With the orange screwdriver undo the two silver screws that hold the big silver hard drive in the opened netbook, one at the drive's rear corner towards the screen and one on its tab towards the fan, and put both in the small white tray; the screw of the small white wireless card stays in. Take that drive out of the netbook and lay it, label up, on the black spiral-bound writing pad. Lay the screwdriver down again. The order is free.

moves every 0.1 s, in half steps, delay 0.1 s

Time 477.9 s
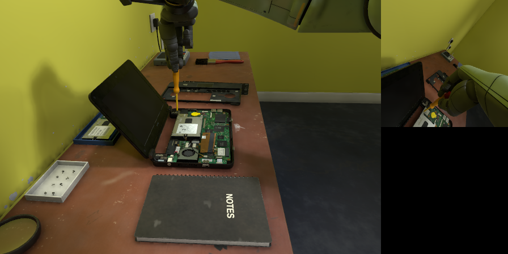C529 R488549416501600508501492600003t520545648i531566649m507569650r486552567e570510346

R496500501499558498500
R498500501499554498500
R499500502499546496500
R499502502499534496500
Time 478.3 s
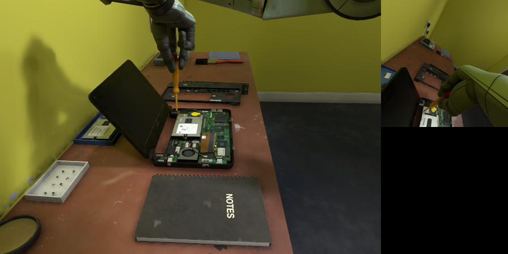C529 R488549417504600507542491590003t520545648i531566649m507569650r486552567e557503350

R500502500498522499500
R502502499498512501500
hold
hold
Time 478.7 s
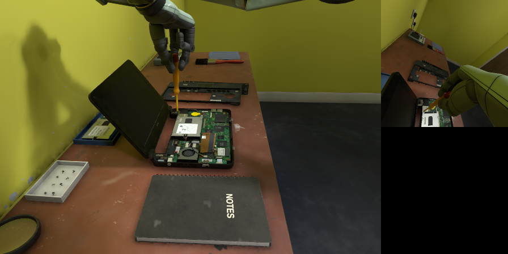C529 R488549417506600506555492583003t520545648i531566649m507569650r486552567e550498352

hold
R502502499
R503506497
R505504497
hold
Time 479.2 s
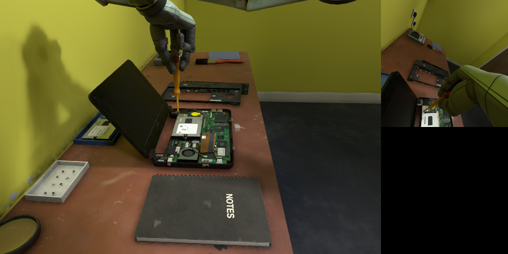C529 R488550417506600506555492583003t520545648i531566649m507569650r486552567e551498352

hold
hold
hold
R500500500
hold
R500500500
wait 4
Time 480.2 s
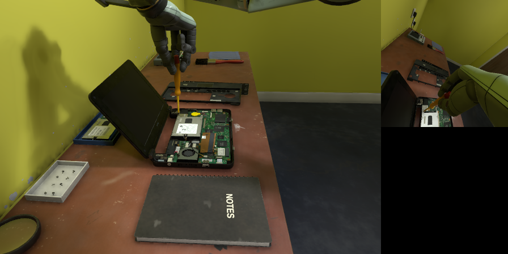C529 R488550416506600506555492583003t520545648i531566649m507569650r486552567e551498352

R500504500
R500506500
R500504500
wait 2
R502504499500488500500
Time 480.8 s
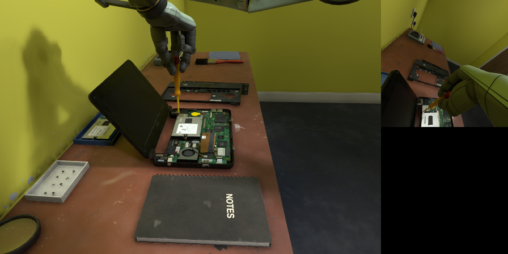C529 R488551416506600506555492583003t520545648i531566649m507569650r486552567e551498352

R502504499500472500500
R504504499500456500500
R506504498500444500500
R506504498500438500500
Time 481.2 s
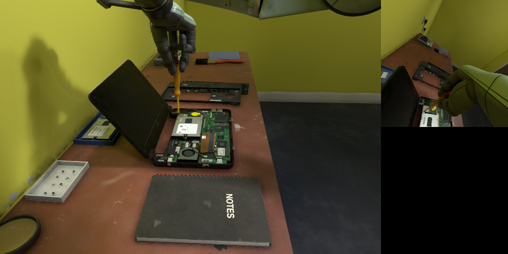C529 R488550416505600507538492592003t520545648i531566649m507569649r486552567e557503350

R504504499500436500500
R504504499500436500500
R504504501500436500500
R504504501501436502500
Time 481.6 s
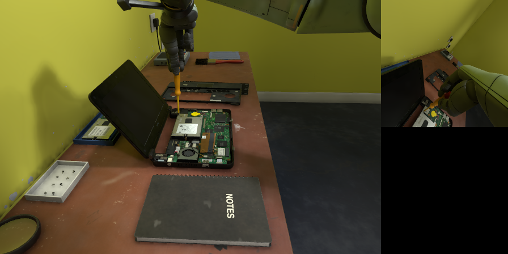C529 R489550416502600508491492599003t520545648i531566649m507569649r486552567e571510346

R504504501501438502500
R504504501500438500500
R504504501500440500500
R502504501499442502500
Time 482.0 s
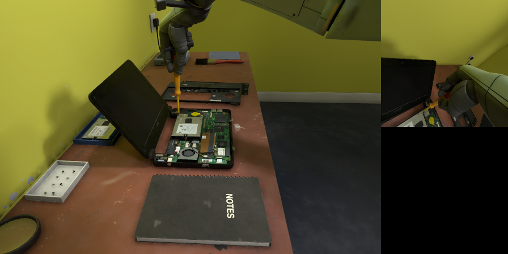C529 R489550417498600508447492584003t520545648i531566649m507569649r486552567e582514345

R502504501499442502500
R503504503500442500500
R503504503500442500500
R502504501498440501500
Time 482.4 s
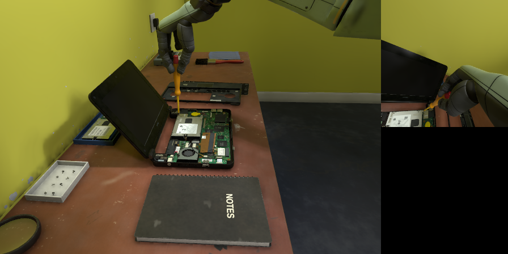C529 R489550417495600507416492554003t520545648i531566649m507569649r486552567e585514347

R502504501498438501500
R501504504498438501500
R501504504498438501500
R501504502498436501500
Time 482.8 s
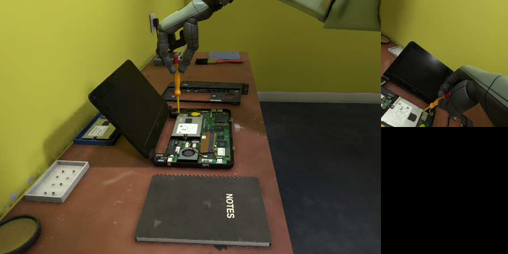C529 R490550417492600504401492511003t520545648i531566649m507569649r486552567e582511355

R499504502499436498500
R499504504499436498500
R499504502498436499500
R501504502498438499500
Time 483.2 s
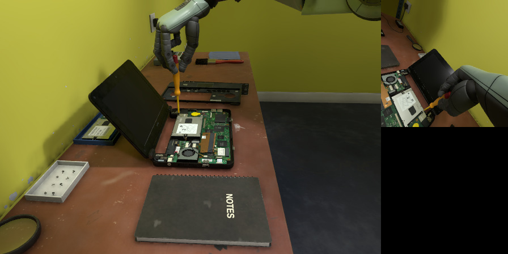C529 R489550418491600500407492464003t520545648i531566649m507569649r486552567e575505368

R501504502498436501500
R499504502500438500500
R498504501499442498500
R498504501499448498500
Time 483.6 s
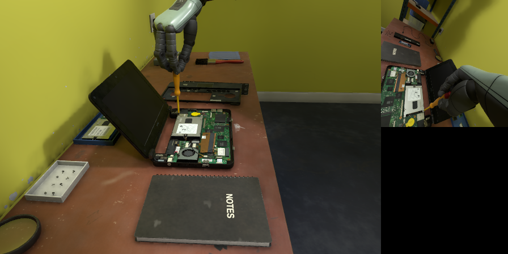C529 R489551418492600496434492426003t520545648i531566649m507569649r486552567e565494380

R498504501499456498500
R500504500499468498500
R499504498499484498500
hold
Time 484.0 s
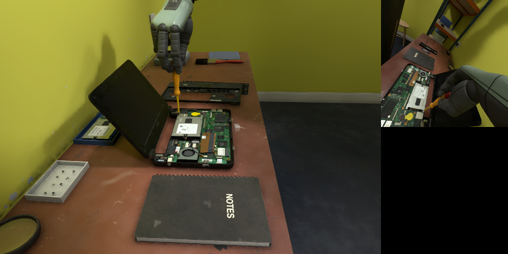C529 R489551418494600493461492408003t520545648i531566649m507569649r486552567e555481389

R502504499
hold
R500502500
R500496500
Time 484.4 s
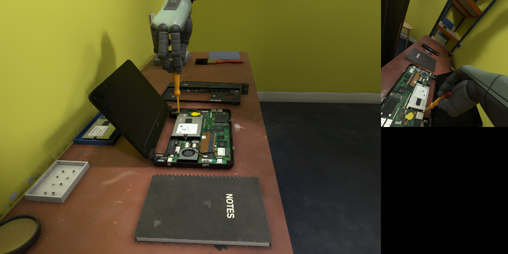C529 R489550418495600493462492408003t520545648i531566649m507569649r486552567e554480389

R500492500
R502492499500506500500
R501492498500516500500t502516495i497489496m500491496
R503494497500528500500t501512496i497492497m500492497
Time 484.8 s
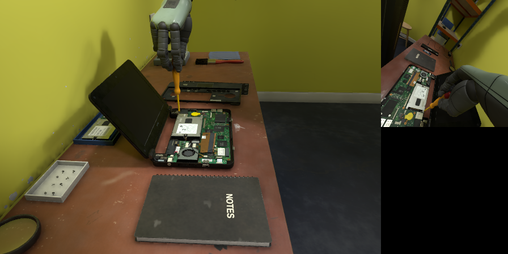C529 R489549418495600494461492408003t520545648i531566649m507569650r486552567e555481388

R502496499501540502500t501510497i497493497m501493497
R504500499501550502500t501512496
R503500497500556500500t502514495i498491497m500492496
R503500497500560500500t502517494
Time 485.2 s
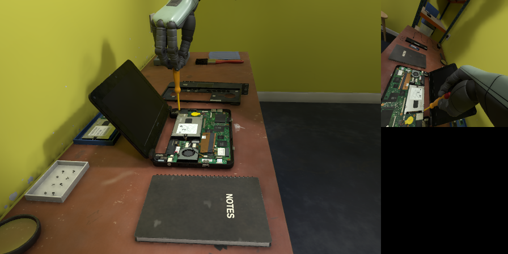C529 R489548418493600496436492423004t520544648i530566649m508569650r486552567e564492381

R503502497501560502500i498490496
R501502496501558502500m500491496
R501500496501558502500
R501500498501560502500
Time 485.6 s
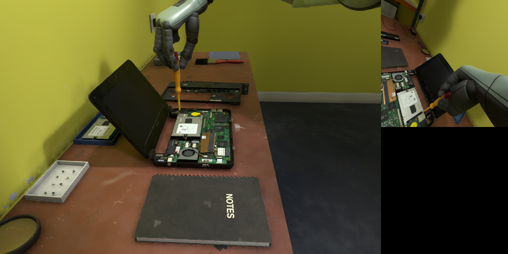C529 R490549418492600499409492459004t520545648i531566650m508569650r486552567e574504369

R501502496502560499500
R499500496502558499500
R499500496502558501500
R499502496502558501500
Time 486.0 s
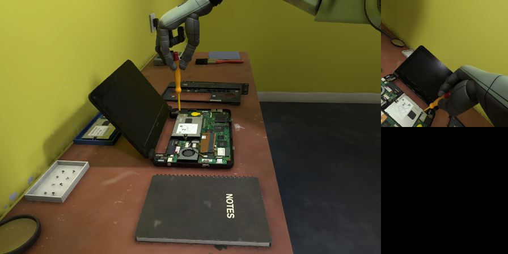C529 R490548417492600503400492504004t520545648i531566649m508569650r486552567e581511357

R499502496500558500500
R497500497500560500500
R497500497502560499500
R497502497502558499500
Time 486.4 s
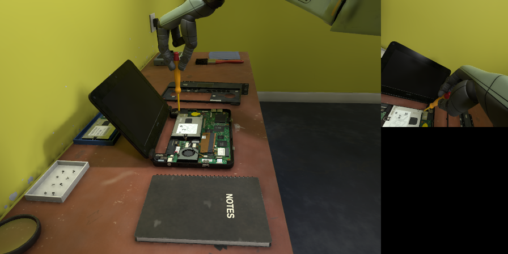C529 R490548417493600506412491547004t520545648i531566649m508569650r486552567e585514348

R496500499501558498500
R496500499501560498500
R496500499501560498500
R498502499501558498500
